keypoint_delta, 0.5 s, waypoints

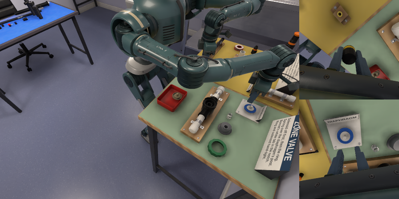R 405 550 442, -2 100 1, -57 0 -82, 28. L 248 526 672, 0 100 0, -7 0 -100, 29. Base. Camera 638, -4 77 63, 100 6 0

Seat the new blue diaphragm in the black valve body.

R515520496505499496505499496 L500500500501499529497499471 B500500500
